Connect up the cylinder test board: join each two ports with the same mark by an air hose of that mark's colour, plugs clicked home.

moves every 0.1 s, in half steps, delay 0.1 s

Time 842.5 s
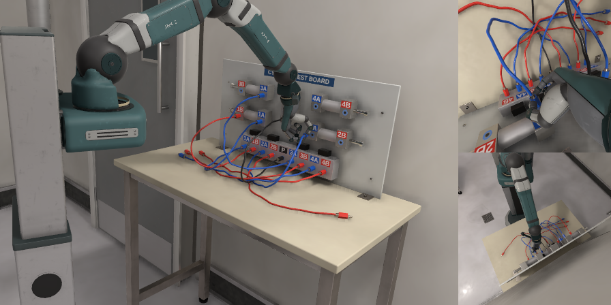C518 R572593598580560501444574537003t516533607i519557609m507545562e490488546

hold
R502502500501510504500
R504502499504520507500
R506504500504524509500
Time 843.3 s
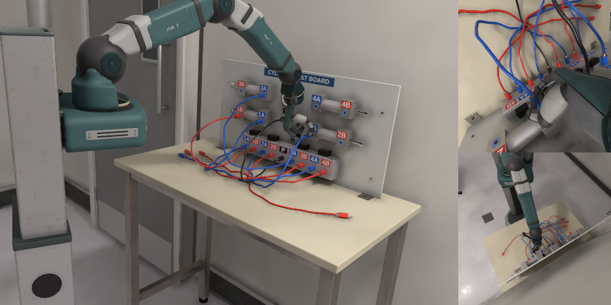C518 R573594597575566489446569549003t516533607i519557609m507545562e492492546

Rt502508496i502486490
R500500500
hold
hold
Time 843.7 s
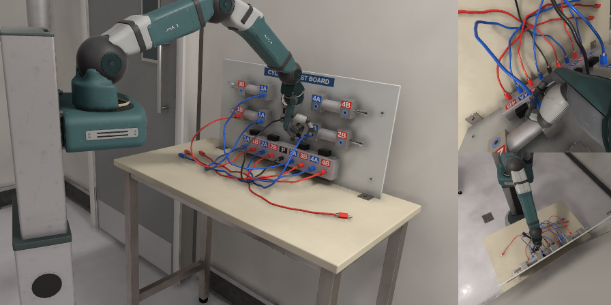C518 R573594597574566489446569549003t517533607i519557609m507545562e492492546

hold
hold
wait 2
R501502502500500502500
R502504507
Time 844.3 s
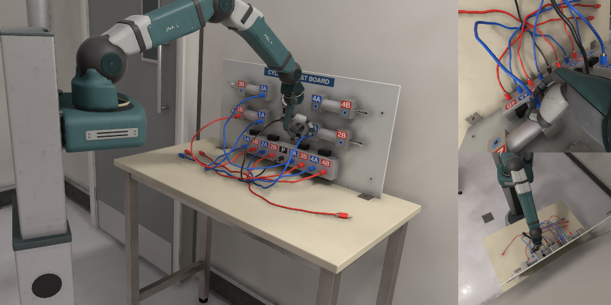C518 R573594598574566489446569549003t517533607i519557609m507545562e492492546

R504506507500500502500
R506504508
R506504508
R506502508
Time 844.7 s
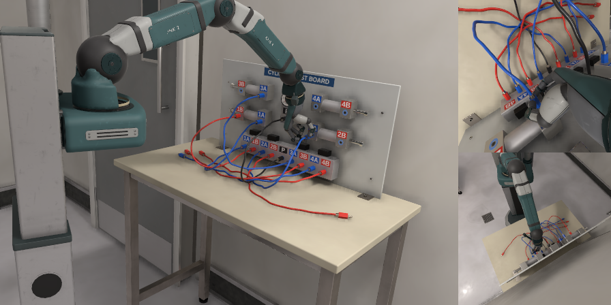C518 R574595599574567489446568549003t517533607i519557609m507545562e492494547

R507502506
R509500506t500510494i503485489
R508498508t500513493i503483488
Rt500515492i504481486
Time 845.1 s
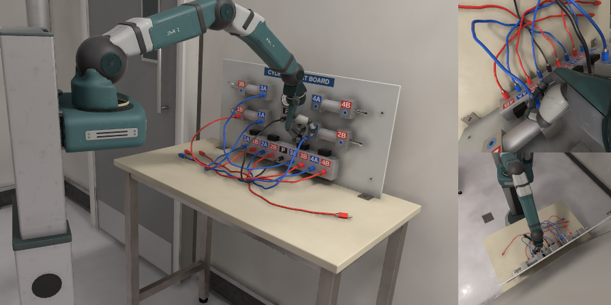C518 R575595600574567489446568549003t518533607i519556608m507545562e493496548

R505498505t501517490i505479484
R505498503t501520489i505478482
Rt502522487i506476480
Rt501521487
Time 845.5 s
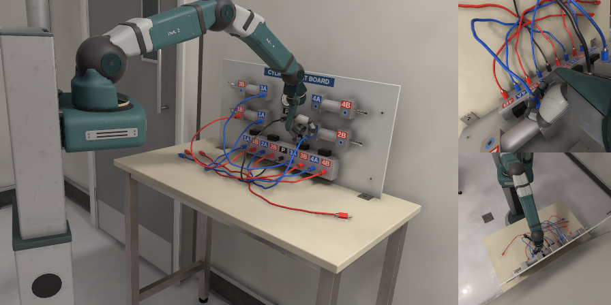C518 R576595601574567489446568549003t519533606i518556608m507545562e493497548

hold
Rt501516492i505481486
R504498501t500506497i501492496
Rt500499500i500501500
R502500500t500496501i500503500
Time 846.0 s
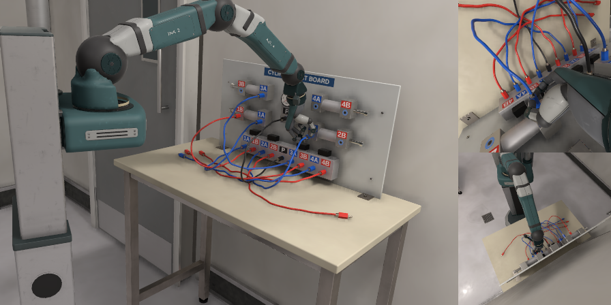C518 R576595601574567489446568549003t519533607i518557608m507545562e493497548

R499500498t500494501i500504500
R490502491
R481502485t500498499i500503499m500500501
R477502484500502500500t499503499i499503499m500499505
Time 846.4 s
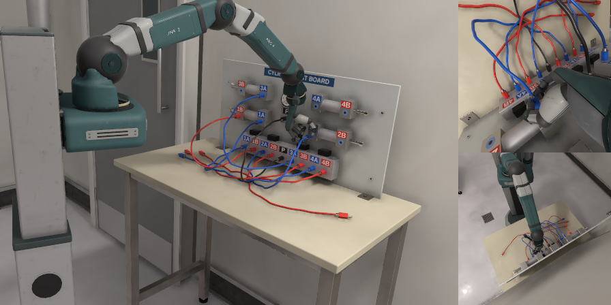C518 R575595600574566489446568549009t519528607i518560609m507545562e493496548

R479500484m500500507
R488502491m500500507
R497500497500500500500m500500506
Rm500499505
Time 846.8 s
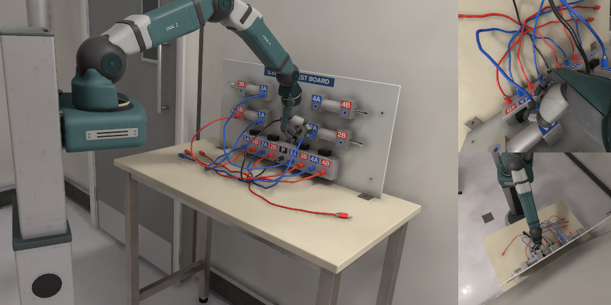C518 R571595597574567489446568549009t518530607i518564608m507544569e491491547

hold
Rt500505500i501495500m499500502
hold
Ri501495500m500500501
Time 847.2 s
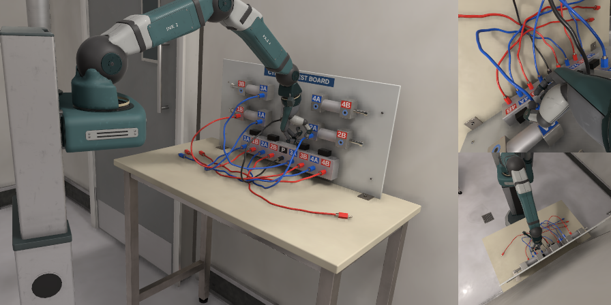C518 R571596597574567488446568549007t518531607i518563608m506543573e491491547

Ri500495500
Ri500495500
Rt500503499i500495500
Rt500504499i501495500
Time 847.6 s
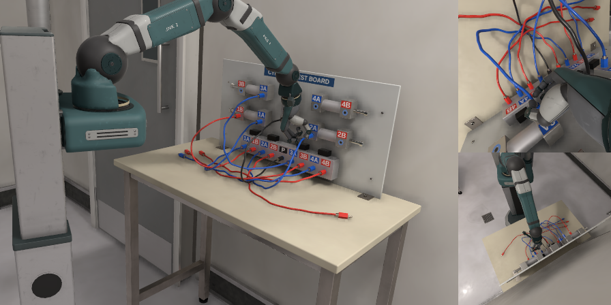C518 R571595597574567488446568549001t518534607i518557608m506543574e491491547

Rt500502499i501495499
Rt500499499i501495499
Ri501495498
Rt500506497i500496497
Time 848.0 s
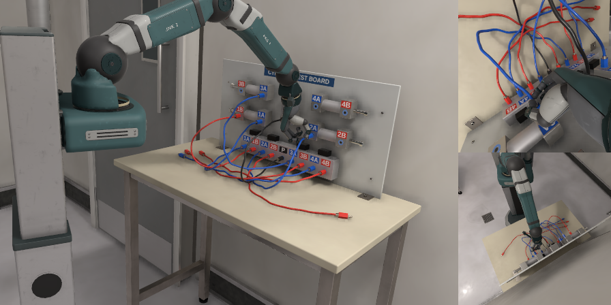C518 R571595597574567488446568549000t518534607i519552608m507543574e491491547

Rt501516492i502488491m500500497
Rt503524485i505482484
Rt503526483i505479482m500500497
Rm500500497
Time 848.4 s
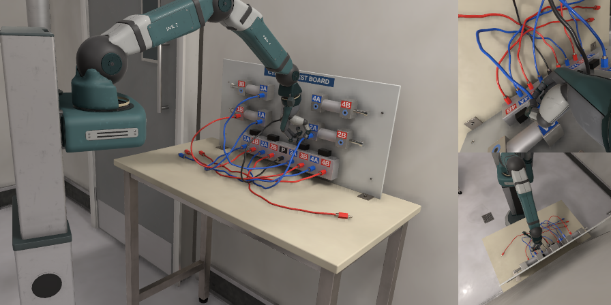C518 R571596597574567488446568549000t518535606i519551608m507544572e491491547

R503496503m500500497
R507492506m500500497
R510494509m500500497
R512496511m500500497
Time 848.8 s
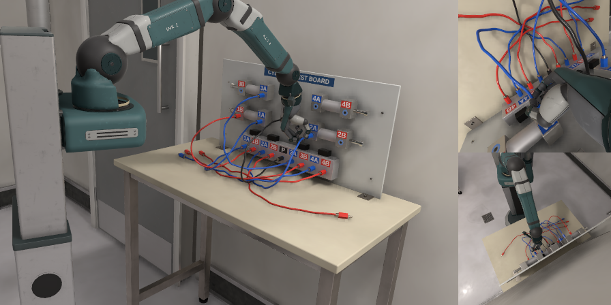C518 R571595597573567488446568549000t518536606i519551608m507544569e491492547

R515498514m500500497
R516498517m500500497
R518498519
R518500517m500501498
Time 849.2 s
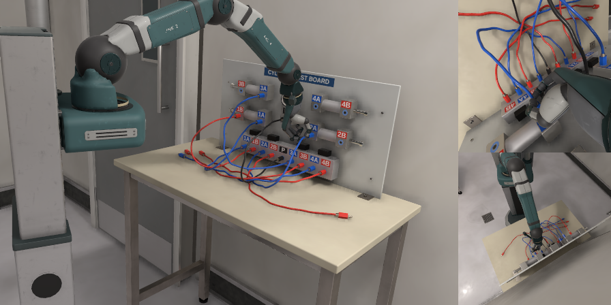C518 R572595598573567488446568549000t518536606i519551608m507544565e492493547

R520498519
R523498524
hold
R519498521
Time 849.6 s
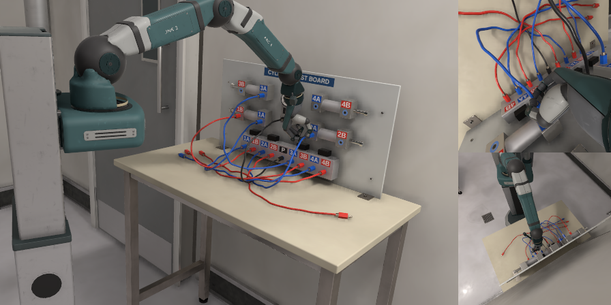C518 R573595598573567488446568550000t519536605i519551607m507545563e492495548

R509498513
R500498502
R496498499
R497498495
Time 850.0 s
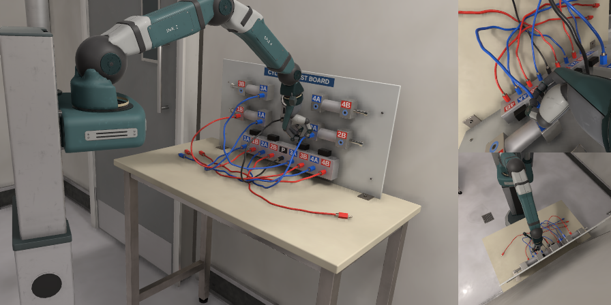C518 R573595598574566489446568550000t518536605i519551607m507545563e492493547

hold
hold
Rt503522486i505480484m500501499
R500498498t502518490i504483488m500501498
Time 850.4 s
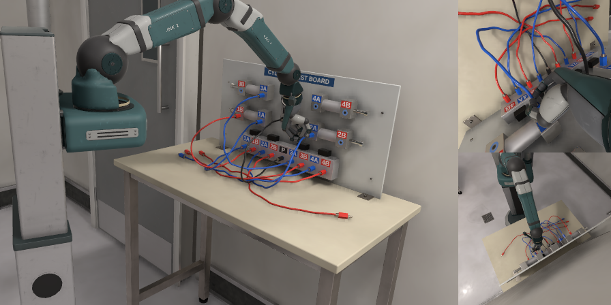C518 R572595598574567489446568549000t518536606i519551608m507545563e492492547

Rt501514493i503487491
Rt501513494i503488492
R499498498t501513493
Rm500500501
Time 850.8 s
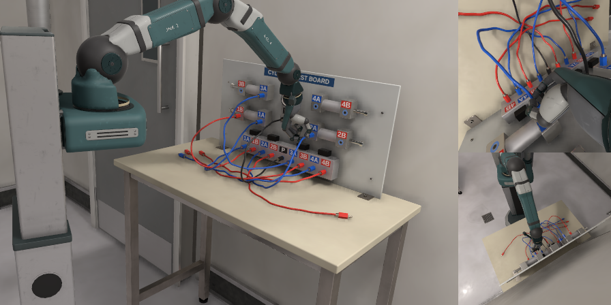C518 R572595598574567488446568549000t518536607i519551608m507546561e492492547

hold
Rt501516491i503486489
Rt502518489i504484487
Rt502520487i504482485
Rt502517489i504485487m500499501
Rt500507496i501497495m500499505
Rt499493499i498513499m500497508
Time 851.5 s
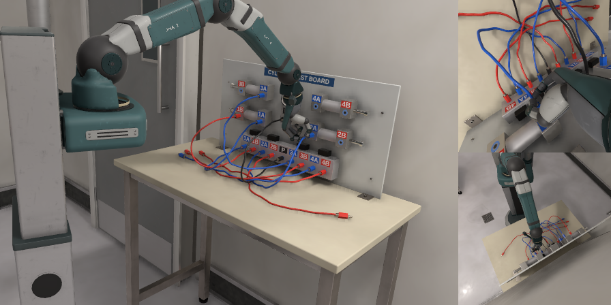C518 R572595598574567488446568549000t518536606i519551608m507545563e491492547

Rt499488501i498518500m499499510
Rt499486502i498518500
Ri499509500m500501504
Rt500497500m500500502
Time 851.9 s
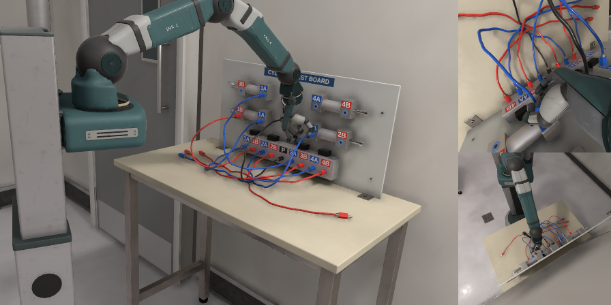C518 R572594598574567488446568549016t517525607i517570608m506543573e491492547

Rt500500499i500499500
R490492499
R471476499500498500500
R454462486
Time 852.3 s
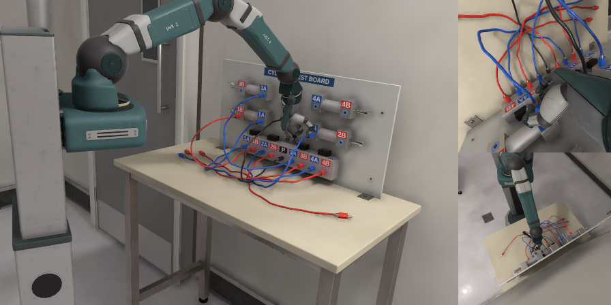C518 R571593598574567489446568549018t517524606i517570607m506543574e491491547

R443454465
R441464440504508499500
R442482419509518496500
R447500410514526495500
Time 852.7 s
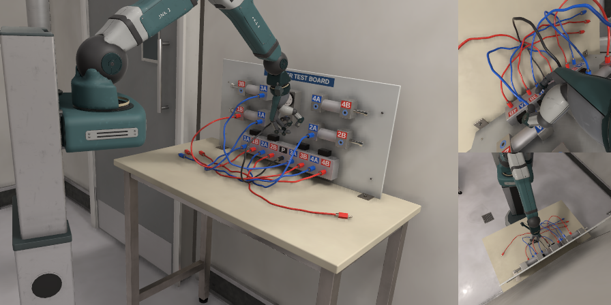C518 R559586589574566488448568552017t517524606i517570607m506543574e484476542

R449510407516530496500
R453516408516532496500
R455516408516534496500
R465516411516534496500
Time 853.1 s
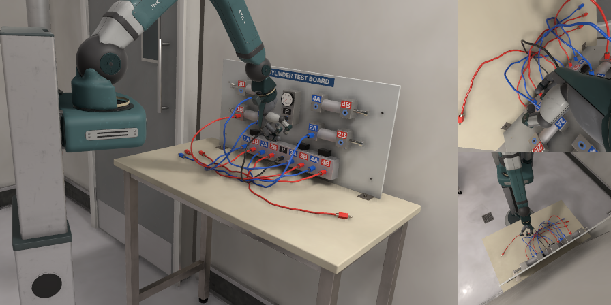C518 R549588569573565479464562570017t517524606i517570607m506543574e478465533

R476516415516534494500
R491516423516534494500
R508516430516534494500
R525516434516534496500
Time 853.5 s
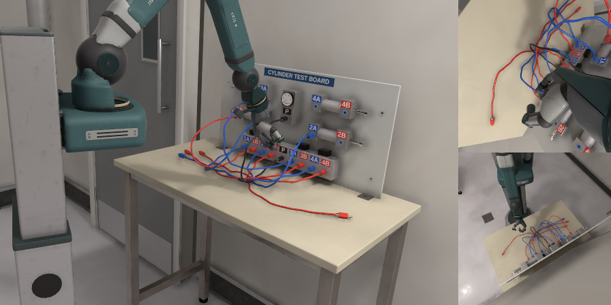C518 R544591552570565470486554583017t517524606i517570607m506543574e477462526

R538514440516534496500
R554514443516534494500
R567516449517532492500
R577518456517532492500
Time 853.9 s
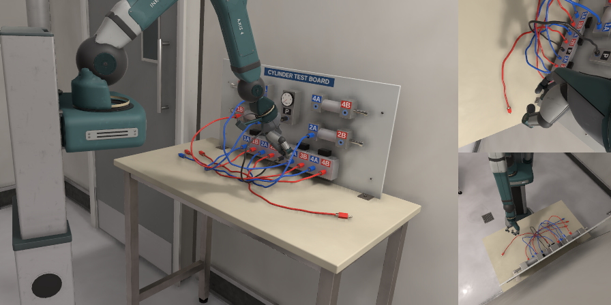C518 R553594540563567461509544589017t517524606i517570607m506543574e483464522

R584522462518532492500
R590530471519530490500
R595536483521528489500
R599542492521526489500
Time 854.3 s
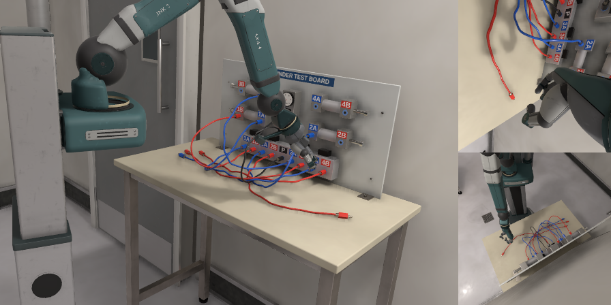C518 R571600533558569456532530590017t517524606i517570607m506543574e493473518

R598544502521524489500
R593548507521520489500
R586554510519518488500
R568558509515512491500
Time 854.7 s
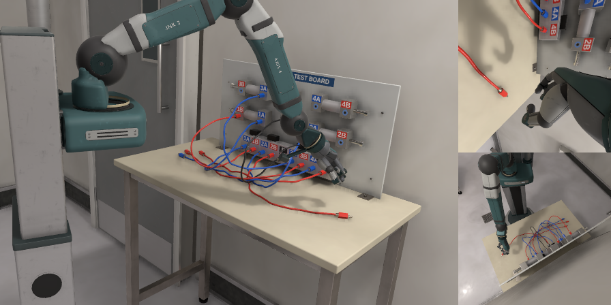C518 R588608533556571457547515587017t517524606i517570607m506543574e504488518

R540558506510508494500
R517544506
R505520505
hold
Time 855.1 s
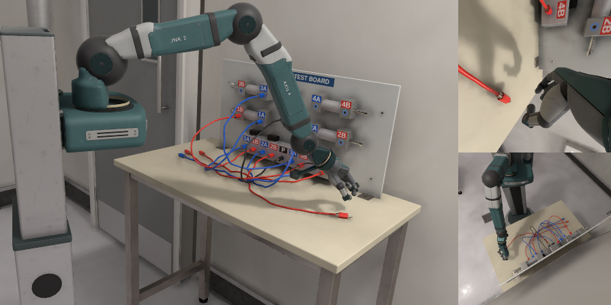C518 R599620534556572459554506584017t517524606i517570607m506543574e510503518

hold
hold
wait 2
R500502502
hold
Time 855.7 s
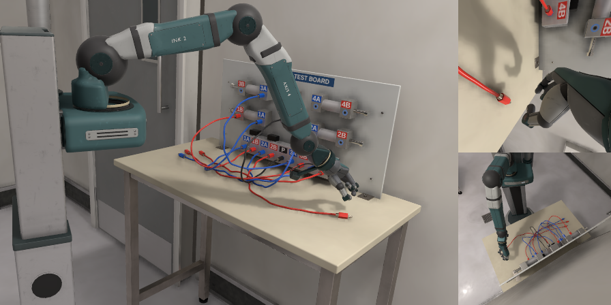C518 R599620534556572459553506584017t517524606i517570607m506543574e510503518

hold
hold
R487498493
R475498483500502500500
R470500480
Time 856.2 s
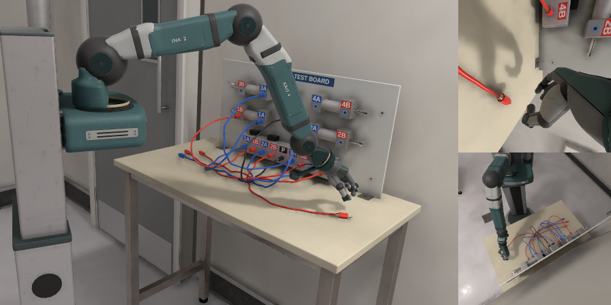C518 R598620534556572459553506584017t517524606i517570607m506543574e510503518

R472500480500502500500
R483500487500502500500
hold
hold
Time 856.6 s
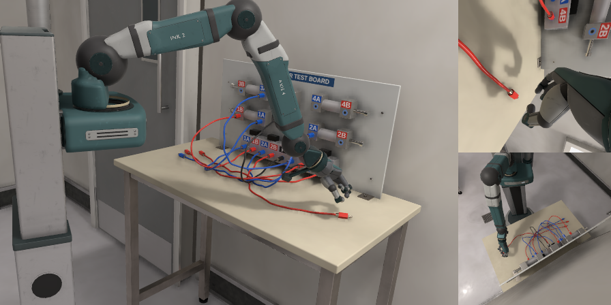C518 R592620530555572459554506584017t517524606i517570607m506543574e509500517

hold
hold
R500516500
R500532500
R500542498
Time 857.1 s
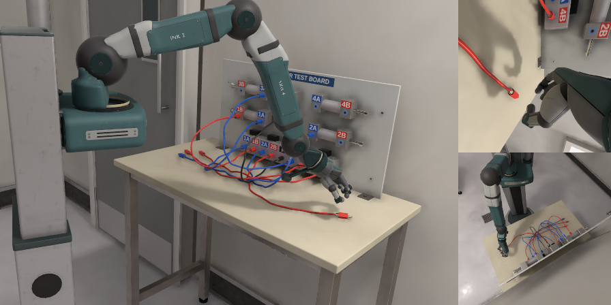C518 R592621530555572459555506584017t517524606i517570607m506543574e509501517

R502540499
R500538500
R500534500
R500526502
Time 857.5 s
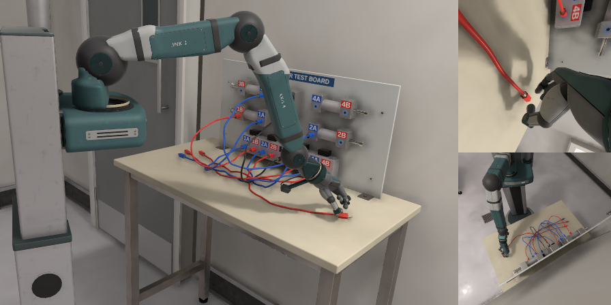C518 R593629530555572459555506583017t517524606i517570607m506543574e511508517

R500518500
hold
R500504500
hold
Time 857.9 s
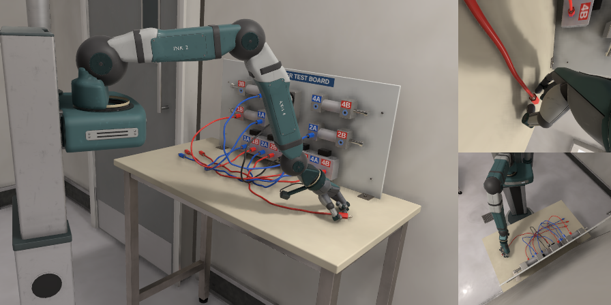C518 R593633530555572458555506583017t517524606i517570607m506543574e512512517

hold
Rt500505500i500496501
hold
Ri501495500
Rt501502500i501495500
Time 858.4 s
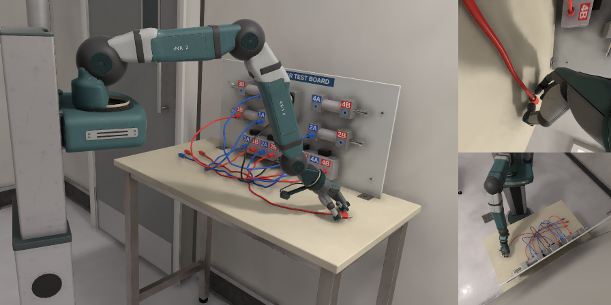C518 R593633530555572459555506584012t517528606i517567608m506543574e512512518

Rt501502500i501495500
Ri500495500
Rt500503500i500495500
Rt500498500i500498500
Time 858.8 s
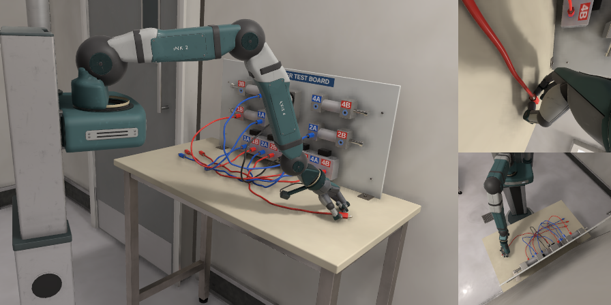C518 R593633530555572459555506584008t518530607i518562608m506543574e512512518

Rt500507496i501493496m500500499
Rt502517491i503485490m500500497
R498500500t503524487i505480486
R498492500t502518491i503483490m500500497
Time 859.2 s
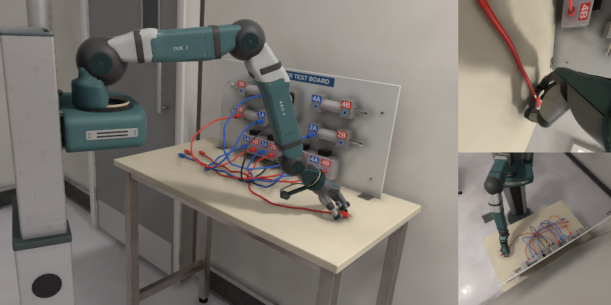C518 R593633530556572459555506583002t518534604i520558606m506543572e512512518

R498488500t503519490i502482488m500500497
R500478498t502515492i503484490m500500497
R500474498t501510495i503487492m500500497
Rt499506497i502490495m500500497
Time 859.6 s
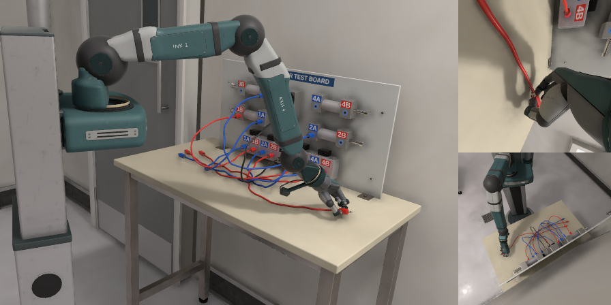C518 R592630530555572459555506584001t520535605i518559607m506543569e512510517

R500494500t499504497i502492495m500500497
Rt499505497m500500497
hold
R498496500m500501498
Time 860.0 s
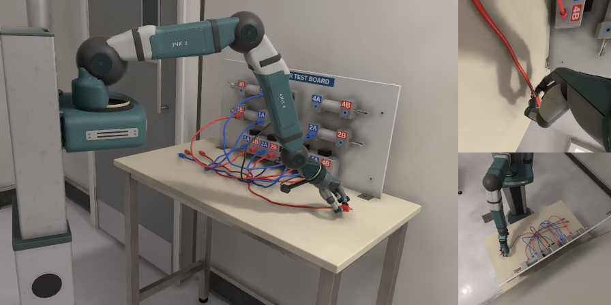C518 R592629530555572459555506584001t519535605i519559607m506543565e511508517

R496476499498498500500
R494454500496496501500
R483442504487488503500
R472442505480482505500
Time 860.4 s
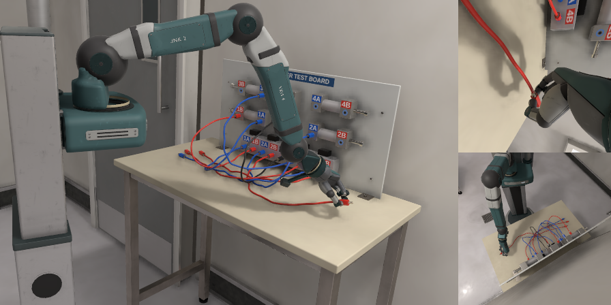C518 R591622530556571458553508585002t519535605i519559607m506544564e510503517

R467450508476478506500
R468456511473476508500t500507496i502489493m500501499
R469462515473474508500
R472464520476472506500t500506497i501491494
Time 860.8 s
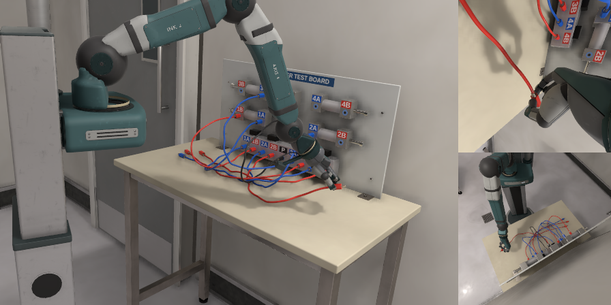C518 R585612532561566456537526589002t519535605i520559607m506545563e505491518

R475466525476472506500t500505498i500492495
R477468527478472507500
R478470529478472505500i500492495
R478472531478470505500
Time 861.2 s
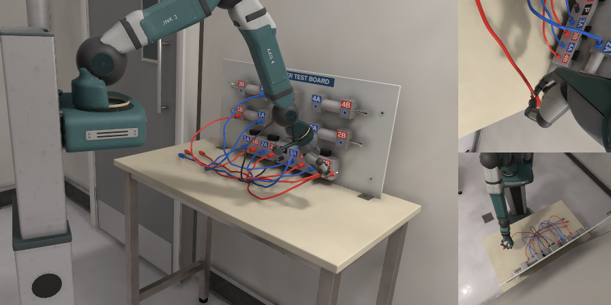C518 R579605537567561458517543589003t519534605i520559607m506545563e500483520

R481472534478470505500t500509497i501488495
R484472537480470505500
R487476536480470505500
R491478537480470505500
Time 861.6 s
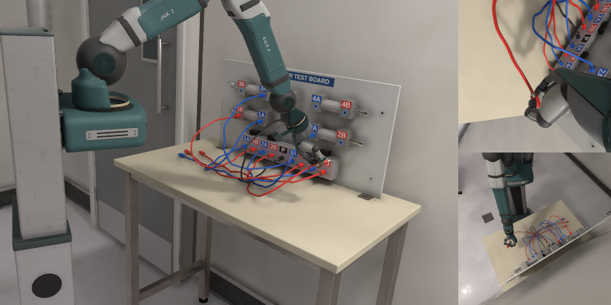C518 R576599545574557465496556583003t518534606i518558608m506545563e495477523

R497482536480470505500
R502482540481468503500
R506486541481468503500
R510488542483468504500
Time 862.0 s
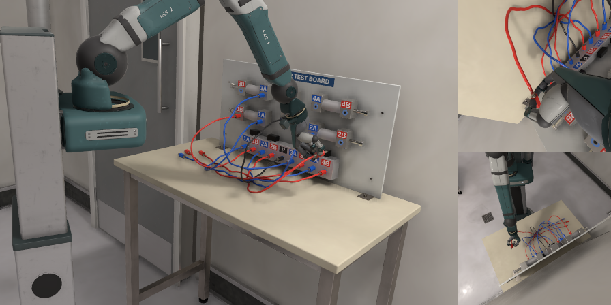C518 R576595553580555474477567570003t518534606i518558608m506545563e493476526

R516494541482470506500t501511495i503488492
R524496543482468506500
R531498549483468504500t501513493i502485490
R538496555484468504500t501510495i497489493
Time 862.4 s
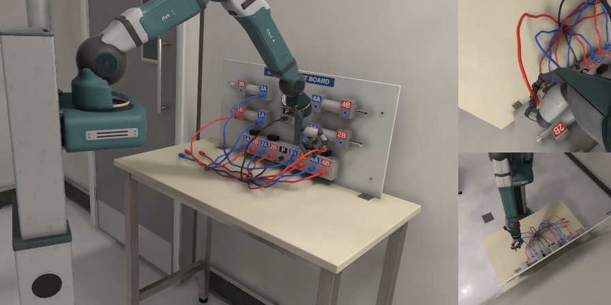C518 R580593563582555485460575553002t518534606i525557608m506545563e493479530

R545498559487472503500
R549498560489476501500t501512495i501487492
R542500552494484500500t502514493i502484490
R534500537t502517491i502482488
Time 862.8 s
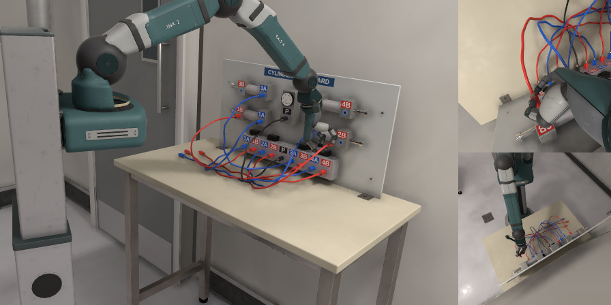C518 R588593574583555495450578539002t518534606i520558608m506545563e497488535

R520498519500498500500i503483488
R506498508t501512494i503487491m500500499
Rt500509496i502489493
hold
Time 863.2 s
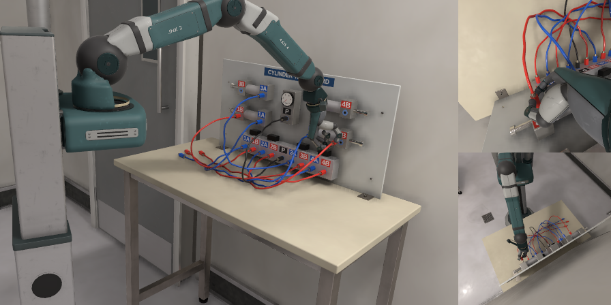C518 R593593579583556497449578536002t519534606i518558608m506545563e499494537

hold
R504502499
R506504500
R508504500
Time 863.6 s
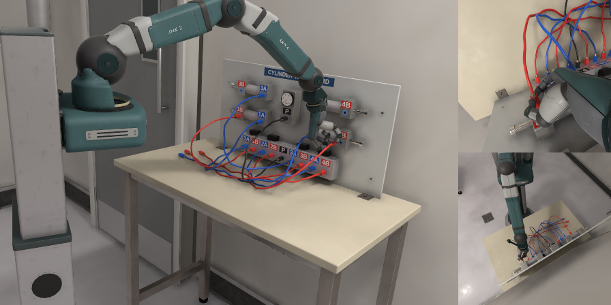C518 R593593579583556497449578536002t519534606i518558608m506545562e499494537

R508502500
hold
hold
hold
